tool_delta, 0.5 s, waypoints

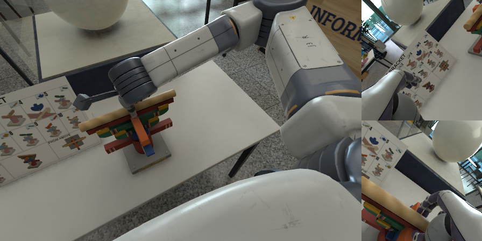R -153 425 344, -2 100 2, -45 -3 89, 34, tips 15 22 124, 23 71 125, 6 71 125, -10 41 62, -21 39 56. L -488 392 98, 0 100 0, 15 0 -99, 96, tips 15 12 123, 21 -106 124, 4 -106 125, -13 -107 122, -28 -104 102. Base. Camera 1436, 0 82 58, 100 0 0

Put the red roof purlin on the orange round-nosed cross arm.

R464495440500500500525t500487500i500512500m500513500r500500504l501500504 L500500500 B500500500
